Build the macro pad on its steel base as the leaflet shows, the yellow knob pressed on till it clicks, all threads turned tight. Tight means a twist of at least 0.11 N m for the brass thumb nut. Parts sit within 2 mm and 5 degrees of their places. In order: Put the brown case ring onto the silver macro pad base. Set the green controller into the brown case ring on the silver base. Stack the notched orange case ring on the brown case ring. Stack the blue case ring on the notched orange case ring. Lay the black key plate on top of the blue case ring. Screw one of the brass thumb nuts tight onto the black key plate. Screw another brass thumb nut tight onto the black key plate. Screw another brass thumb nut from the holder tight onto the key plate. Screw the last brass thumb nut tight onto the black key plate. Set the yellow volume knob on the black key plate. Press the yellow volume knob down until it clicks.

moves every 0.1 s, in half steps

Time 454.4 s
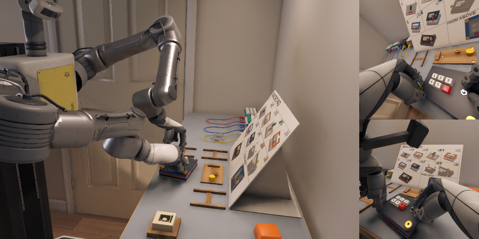C517 R500610466525580554597476490006t517540634i526561635m507562635r489544571e435543366 L498610496499600500419499441014t516465635i526435636m507436635r489457571e487505546

Lt500498500i500505500m500505500
Li500506500m500500499
Lt501496499i499501499m500501499
Lt502485496i498504498m500506498r500500499
Lt503475491i498509496m499511496r500500497
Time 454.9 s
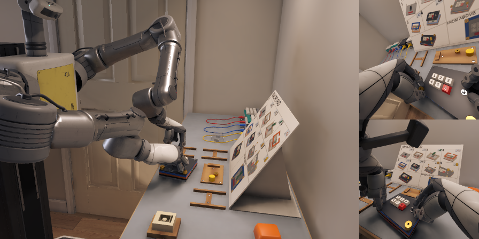C517 R500610466525580554597476490006t517540634i526561635m507562635r489544571e435543366 L498610496499600500419499441009t516463635i525439635m507438635r489457571e487505546

L503502501500502500500t503476491i498510496m499511495r500500497
L503502501500514500500t502477491i498510496r500500497
L503500501500528500500t502475490i497511496m499512494r500500497
L501500502500536500500t503472488i497512495m499514493r500500497
L501500502500536500500t503470486i497514494m500515492r500500497e496484517
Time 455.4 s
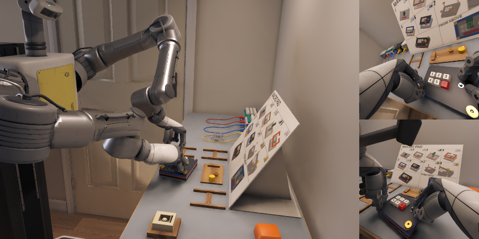C517 R500610466526580554597476490006t517540634i526561635m507562635r489544571e435543366 L498610496499600500411499455005t517461634i525440635m505439635r489456566e487504548

L502500504500536500500t503470487m500514493r500499497
L503500503500538500500t502473489i497514495m500513494r500499497
L503500501500538500500t502472488i497514494r500499497
L501500502500538500500t503470487i497515494m500512494r500499498
L503502501500538500500t502472488i497514494m500511494r500499498
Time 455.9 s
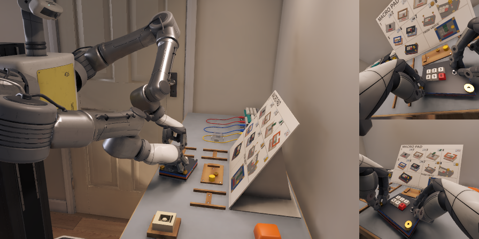C517 R500610466526580554597476490006t517540634i526561635m507562635r489544571e435543366 L498610496499600501401499486004t517461634i526440635m506441635r489455561e486501554

Rt497481503 L503500501500538500500t502472488i496514494r500499499
L502500499498536501500t502470487i496515494m500512494r500499499
Rm499507504 L502502499498536501500t502470487
L502500499500538500500t502470487
L500500500500538500500t502470487e494492528
